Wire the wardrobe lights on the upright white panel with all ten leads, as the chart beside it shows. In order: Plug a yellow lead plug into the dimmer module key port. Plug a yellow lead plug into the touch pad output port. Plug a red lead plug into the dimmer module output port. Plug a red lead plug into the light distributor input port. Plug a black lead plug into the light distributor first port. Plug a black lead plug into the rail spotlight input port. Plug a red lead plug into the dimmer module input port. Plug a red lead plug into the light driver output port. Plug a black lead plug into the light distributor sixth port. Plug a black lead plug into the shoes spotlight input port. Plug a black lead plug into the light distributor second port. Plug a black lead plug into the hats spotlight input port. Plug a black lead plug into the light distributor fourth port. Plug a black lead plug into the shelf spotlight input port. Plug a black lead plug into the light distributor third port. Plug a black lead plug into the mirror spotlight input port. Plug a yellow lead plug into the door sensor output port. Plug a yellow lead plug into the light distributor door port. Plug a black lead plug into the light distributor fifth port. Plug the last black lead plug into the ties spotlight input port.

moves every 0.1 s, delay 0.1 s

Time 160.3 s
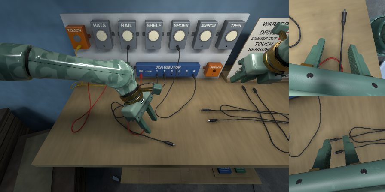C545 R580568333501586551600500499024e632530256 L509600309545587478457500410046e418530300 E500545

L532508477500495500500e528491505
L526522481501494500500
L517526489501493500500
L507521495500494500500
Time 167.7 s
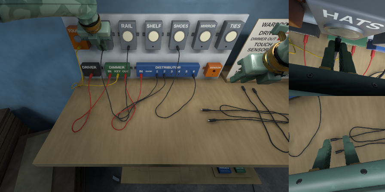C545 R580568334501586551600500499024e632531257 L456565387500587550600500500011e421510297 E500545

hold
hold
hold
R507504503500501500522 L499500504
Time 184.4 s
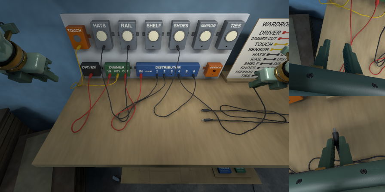C545 R615591352502586551600500496011e633540255 L422568335501586551600500499027e371519256 E500545

R442478470
R442478472499499501500
R441479474
R439479477
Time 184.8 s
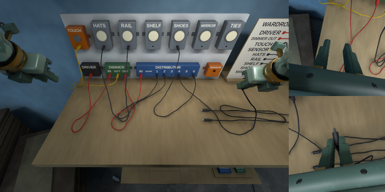C545 R592582340502586551600500497011e634537253 L422568335500586551600500499027e371519256 E500545

R437478480498499501500e485484530
R437477484e478479537
R436477489e473476541
R436477494
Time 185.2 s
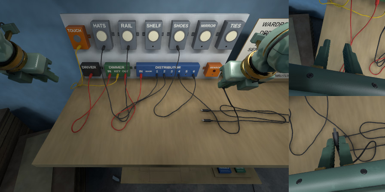C545 R566572333501586550600500497011e628531264 L422568335500586551600500499027e371519256 E500545

R437478503
R438477512500499501500
R442478523
R448480534500499501500
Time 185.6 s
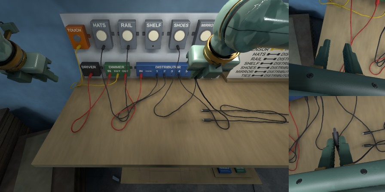C545 R540563335502587550600500497011e611520282 L422568335500586551600500499027e371518256 E500545

R456484545
R464488553
R474492559
R482497561
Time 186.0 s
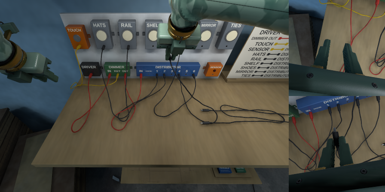C545 R523557355502587549600500498011e589516294 L422568335500586551600500499027e371518256 E500545

R490501556502499500500
R496504548
R500504534
R501503521
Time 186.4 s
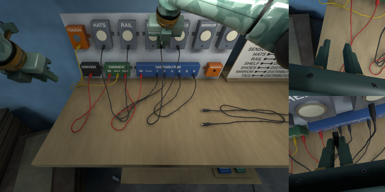C545 R518557377501587549600500498011e572521300 L422568335500586551600500499027e371518256 E500545

R502501510
hold
R502500500
hold
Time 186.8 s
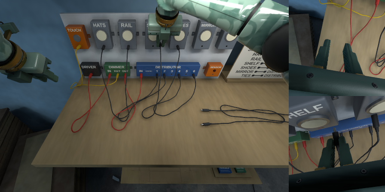C545 R518558381501586550600500499011e567523301 L422568335501586551600500499027e371518256 E500545

hold
hold
hold
hold
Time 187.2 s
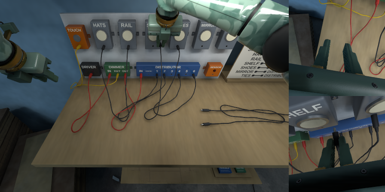C545 R518558381501586550600500499011e568523301 L422568335501586551600500499027e371518256 E500545

R496500500
R491502500
R486506500501500500500
R485510500
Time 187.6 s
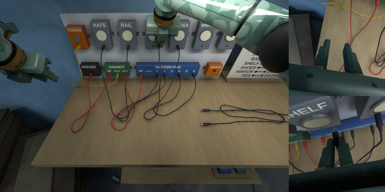C545 R516559381501586550600500499011e566523301 L422568335501586551600500499027e371518256 E500545

R489511500
R493509500501499500500
R497505503
R499501505
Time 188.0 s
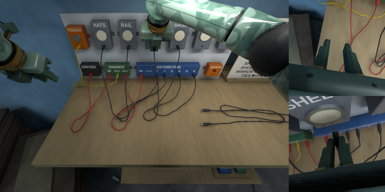C545 R512563381501586552600500499011e562526302 L422568335501586551600500499027e371518256 E500545

R500500506
R500500506
R501500507
R501499509
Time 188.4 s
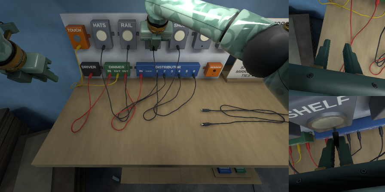C545 R511563384500586551600500500011e560527302 L422568335501586551600500499027e371518256 E500545

R502500510
R502500510
R502501510502501500500
hold
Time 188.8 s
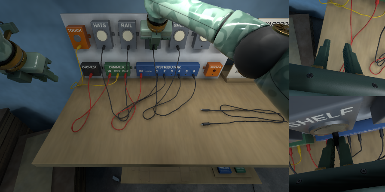C545 R511563386500586550600500500011e556527303 L422568335501586552600500499027e371519257 E500545

hold
hold
R502500503
R502500500502501500514
hold
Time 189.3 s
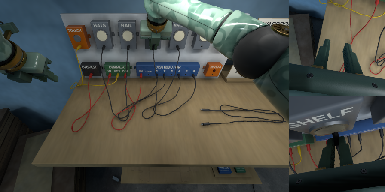C545 R511563386500586550600500500011e555527303 L422568335501586552600500499027e371519257 E500545

R500500499
hold
R500498498
R500493496
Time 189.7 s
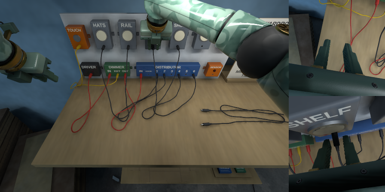C545 R511563386501586552600500499025e557527302 L422568335501586551600500499027e371518256 E500545

R500486489
R501479473500499500500
R502477456499497501483e539482495
R507484443499492500500e551483491
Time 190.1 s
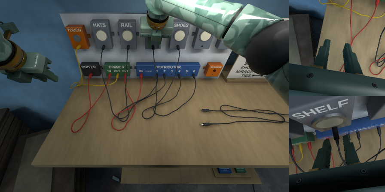C545 R511558380501585552600500499025e563524302 L422568335501586551600500499027e371518256 E500545

R511493435500486500500
R517505435500480500500
R523513438499476499500
R533522447498474499500
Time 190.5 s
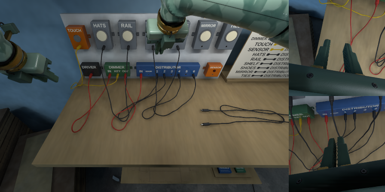C545 R516555356491585552598500518005e586521297 L422568335501586551600500499027e371519256 E500545

R541527456499473499500
R548532469500473499500
R553535479500473498500
R556537488499474498500
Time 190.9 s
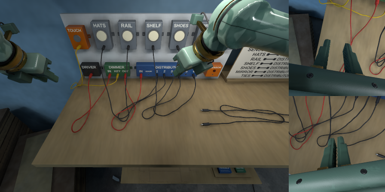C545 R531566337473585545584499554005e612533284 L422568335501586551600500499027e371519256 E500545

R557537495500474499500
R557536501500474499500
R556537506500474498500
R551540511501474498500
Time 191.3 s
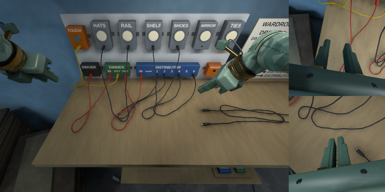C545 R555582334459586530558499582005e627544266 L422568335501586551600500499027e370519256 E500545

R544544513501474498500
R530545509501474498500
R516543505500475499500
R506533501500480499500
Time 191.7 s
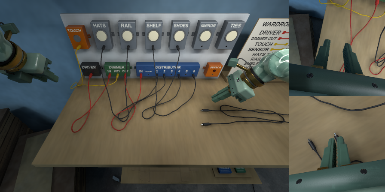C545 R572597338451586515528499596005e627551264 L422568335501586551600500499027e370519256 E500545

R501520499501487499521
R499509499501493499500
hold
R500499500500500499500
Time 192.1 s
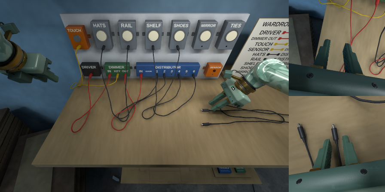C545 R574609339449586502501499600026e624556268 L422568335501586551600500499027e371519256 E500545

hold
hold
hold
R499501499
R498503499
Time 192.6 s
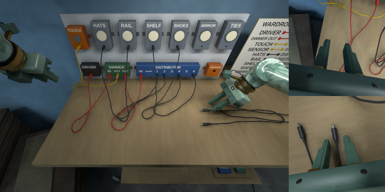C545 R574609339450587502501499600026e623556268 L422568335501586551600500499027e371519256 E500545

R498504498500501500500
R498504498
R498505498499501500500
R497505498
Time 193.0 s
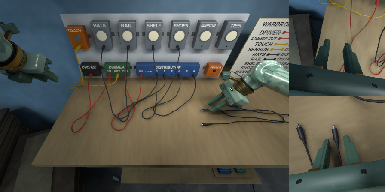C545 R573611338450587502502499600026e624557268 L422568335501586551600500499027e371519256 E500545

R497505498
R497505499
R497504500
R496503500
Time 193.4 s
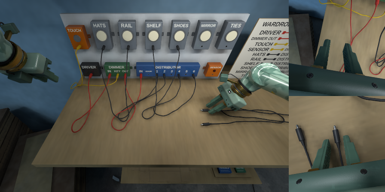C545 R572613338450587502503500600026e623558268 L422568335501586551600500499027e371519256 E500545

R495503500
R495503500
R495502500
R495502500
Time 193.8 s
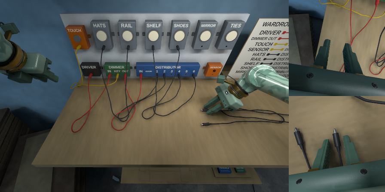C545 R570615338450587502503500600026e622559269 L422568335501586551600500499027e371519256 E500545

R501500500
hold
hold
hold
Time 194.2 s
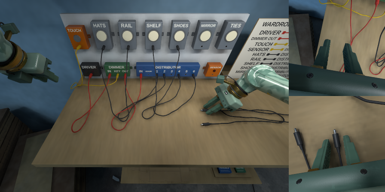C545 R570615338450587501503500600026e622559269 L422568335501586551600500499027e371519256 E500545

hold
hold
R500499499500500500474
hold
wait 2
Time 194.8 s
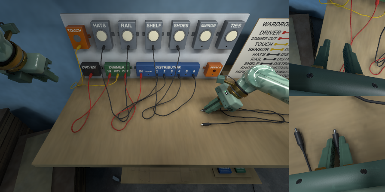C545 R570615338450587501503500600010e622559269 L422568335501586551600500499027e371519256 E500545

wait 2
R500493500
R499484499
R497470497500501500500
R493458495500504500500
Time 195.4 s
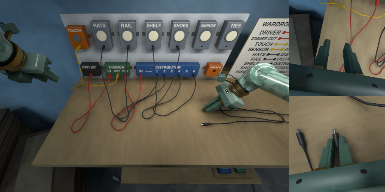C545 R570612338450587502503500600010e623557269 L422568335501586551600500499027e371519256 E500545

R485452491500513500500
R477454489500521501500
R465464494500528502500
R456478504499531502500
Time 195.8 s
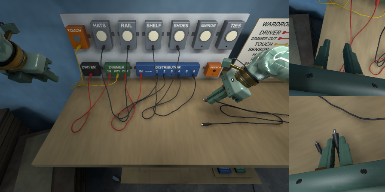C545 R564594335452587511521499598010e627550265 L422568335501586551600500499027e371519256 E500545

R457493522499533501500
R466503540499533501500
R477509550500534501500
R485511555500534501500
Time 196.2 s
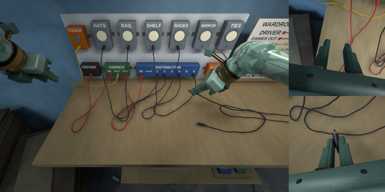C545 R548589343462587531563500578010e620548275 L422568335500586551600500499027e371519256 E500545

R492512556501534501500e464499532
R497512556501534500500e461498530
R501510549500534500500
R503508540500533500500
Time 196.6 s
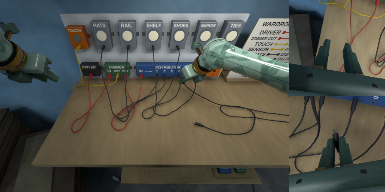C545 R544594367481587546592500539010e605549289 L422568335500586551600500499027e371518256 E500545

R504506527500526500500
R503504517501517500500
R503502508500509500500
hold
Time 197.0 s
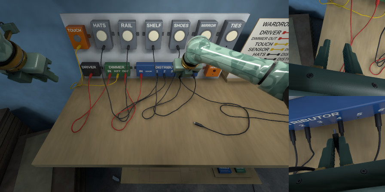C545 R544597380499587550600500502010e592548296 L422568335500586551600500499027e371518256 E500545

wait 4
R500500499
hold
hold
hold
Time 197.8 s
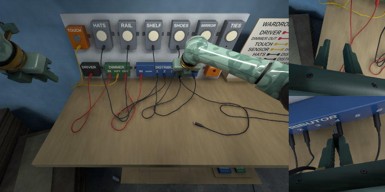C545 R545597380500587550600500499010e591548296 L422568335501586551600500499027e371519256 E500545

R496501500501500500500
R490503500
R485507500501500500500
R484510501502500500500
R487511503
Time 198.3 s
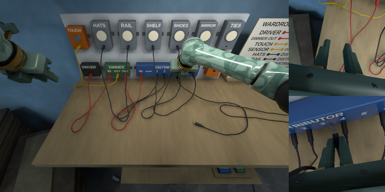C545 R541599380500586551600500499010e588549297 L422568335501586551600500499027e371519256 E500545

R492510504502500500500
R497506505
R499502506
R500499506
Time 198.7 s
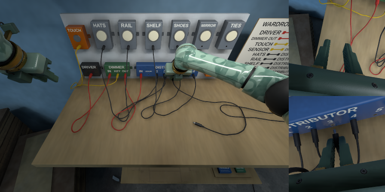C545 R537603382500585553600500499010e585552298 L422568335501586551600500499027e371519256 E500545

R500499506
R501499507
R501500509500501499500
R501501511500501499500
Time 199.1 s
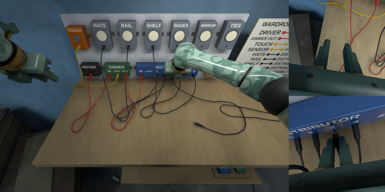C545 R537603385500585553600500500011e582552299 L422568335501586551600500499027e371519256 E500545

R502500511
R502500511
hold
hold
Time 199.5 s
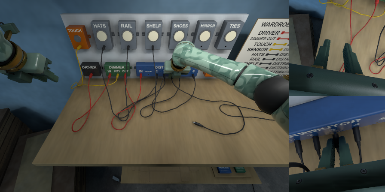C545 R537603387501586551600500499010e579552301 L422568335500586552600500499027e371519257 E500545

hold
R501500504
R500500499
R500501496
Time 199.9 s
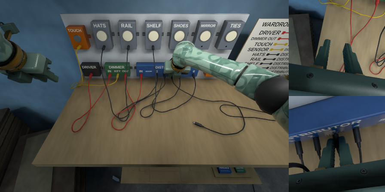C545 R537603386501585552600500499010e580552300 L422568335501586551600500499027e371519256 E500545

R500502496
hold
hold
R500502496
hold
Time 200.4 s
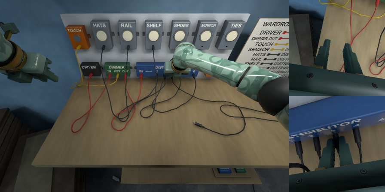C545 R537603386501584554600500499010e582552299 L422568335501586551600500499027e371519256 E500545

hold
R500501498
R500500499498500500510
R500500500499500500509
hold
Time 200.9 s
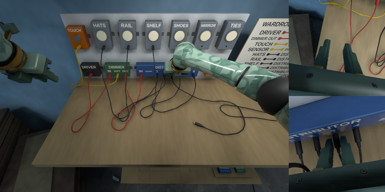C545 R537603386501585553600500499020e581552299 L422568335501586551600500499027e371519256 E500545

hold
R500499498
R500499496
R501500494
